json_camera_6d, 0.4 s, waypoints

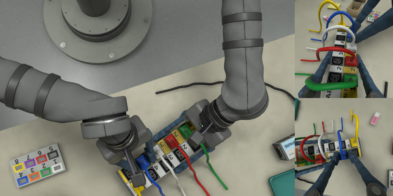R -13 148 776, 24 46 85, -82 57 -8, 28. L 57 132 816, -55 55 63, -55 -80 22, 76. Camera 854, 0 -13 -99
{"right": {"position": [-0.013, 0.148, 0.776], "rotation": [0.517, 0.682, -0.517, -0.822, 0.565, -0.075], "gripper": 0.028}, "left": {"position": [0.057, 0.132, 0.816], "rotation": [-0.626, 0.230, -0.745, -0.553, -0.804, 0.217], "gripper": 0.076}}

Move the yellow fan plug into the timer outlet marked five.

{"right": {"position": [-0.020, 0.137, 0.763], "rotation": [0.515, 0.686, -0.513, -0.823, 0.563, -0.074], "gripper": 0.028}, "left": {"position": [0.058, 0.130, 0.833], "rotation": [-0.642, 0.216, -0.735, -0.549, -0.799, 0.244], "gripper": 0.068}}
